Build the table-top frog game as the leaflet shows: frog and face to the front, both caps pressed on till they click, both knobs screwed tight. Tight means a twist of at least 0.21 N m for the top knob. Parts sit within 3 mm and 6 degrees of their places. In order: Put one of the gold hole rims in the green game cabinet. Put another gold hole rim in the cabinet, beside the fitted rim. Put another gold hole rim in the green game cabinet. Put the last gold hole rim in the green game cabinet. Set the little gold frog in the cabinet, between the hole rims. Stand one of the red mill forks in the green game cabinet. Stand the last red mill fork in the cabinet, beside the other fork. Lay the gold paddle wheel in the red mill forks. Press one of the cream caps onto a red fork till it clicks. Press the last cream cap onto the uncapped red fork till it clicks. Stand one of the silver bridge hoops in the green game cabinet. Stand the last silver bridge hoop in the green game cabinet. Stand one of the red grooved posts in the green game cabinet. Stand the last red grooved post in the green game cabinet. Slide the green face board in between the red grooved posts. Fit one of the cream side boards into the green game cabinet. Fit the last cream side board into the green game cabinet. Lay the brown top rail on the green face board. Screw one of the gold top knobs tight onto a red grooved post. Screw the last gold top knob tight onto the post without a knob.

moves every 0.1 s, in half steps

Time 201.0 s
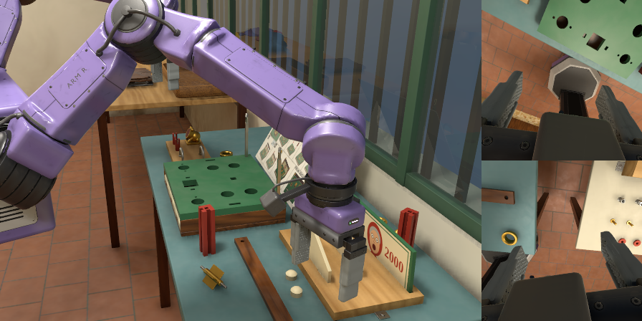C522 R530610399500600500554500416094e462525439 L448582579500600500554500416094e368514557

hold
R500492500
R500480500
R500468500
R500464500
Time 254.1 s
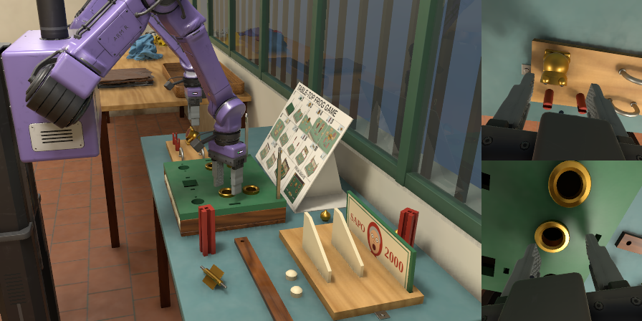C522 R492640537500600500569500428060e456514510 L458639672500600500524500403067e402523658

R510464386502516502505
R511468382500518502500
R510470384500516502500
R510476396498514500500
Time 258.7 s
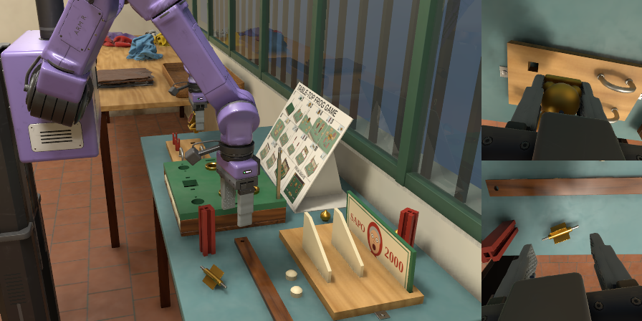C522 R498624471500600500543500410069e447502470 L464639659500600501526501403044e411520651

L545480376
L545486374
L545490374
L545492374498500500500
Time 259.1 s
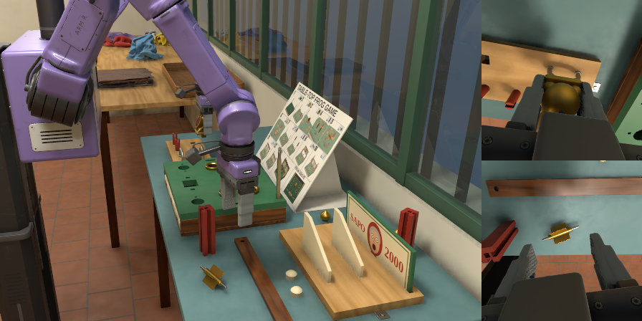C522 R498624471500600500543500410069e447502470 L473636637500600501526501403044e420516640

L545494374e550498434
L547492373e548502434
L545494374e546504432
L545492374e544506429
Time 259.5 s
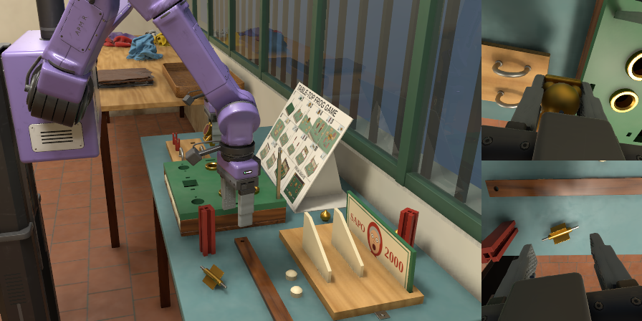C522 R498624471500600500543500410069e447502470 L481636614499600500526500403044e430515627

L545494374e541512426
L545494374e539516426
L545498374e537522426
L545500376e537526426
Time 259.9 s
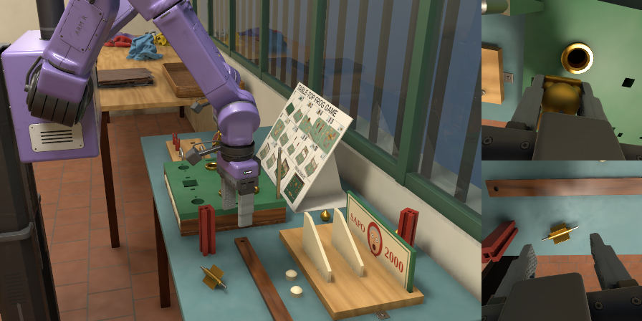C522 R498624471500600500543500410069e447502470 L489635592499600500526500403044e437518614

L544508380e537536426
L540514388e534540431
L531522414
L521524445
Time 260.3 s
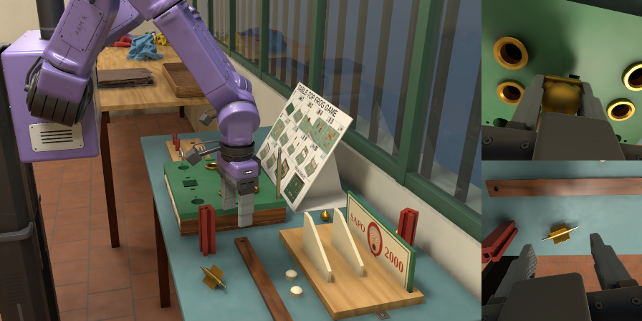C522 R498624471500600500543500410069e447502470 L496638571499600500526500403044e443525601

L510518478
hold
hold
hold
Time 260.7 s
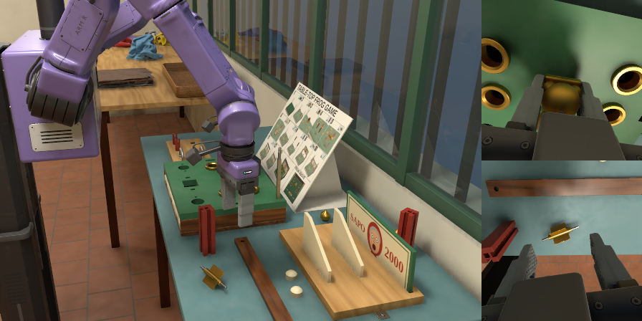C522 R498624471500600500543500410069e447502470 L498640568500600500526500403044e445527599

L500498500
hold
L498502500
L498504502
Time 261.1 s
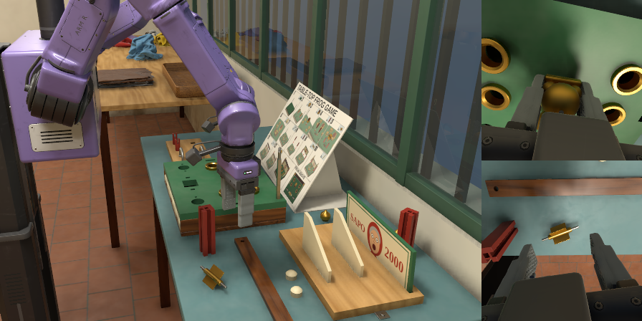C522 R498624471500600500543500410069e447502470 L498640568500600500526500403044e445528599

L498508502
L500510502
L500510500
L500510500
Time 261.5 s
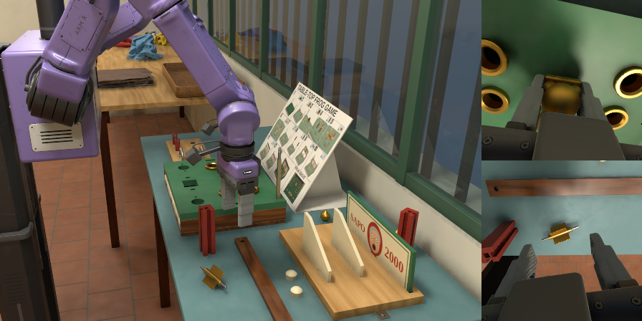C522 R498624471500600500543500410069e447502470 L497643569500600500526500403044e445529598

L498510500
L498510502
L498510500
L498508500
